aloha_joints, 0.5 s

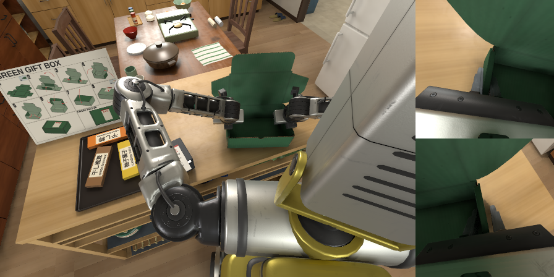R joints 87 29 -103 104 52 -76 79, 505 -100 28, 50 -8 -86, 6 -99 13, 25. L joints 102 34 -122 112 54 -62 96, 495 138 34, 53 3 -85, 6 -100 0, 9. Torso joints 395. Base. Camera -43 149 662, 58 8 -81, 7 -100 -5
[1.774, 0.598, -2.125, 1.961, 0.934, -1.075, 1.675, 0.08, 1.514, 0.508, -1.806, 1.821, 0.914, -1.325, 1.373, 0.23, 0.395, 0.000, 0.000, 0.000]

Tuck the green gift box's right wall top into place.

[1.772, 0.596, -2.126, 1.956, 0.936, -1.073, 1.671, 0.00, 1.480, 0.498, -1.828, 1.795, 0.880, -1.304, 1.385, 0.23, 0.394, 0.000, 0.000, 0.000]
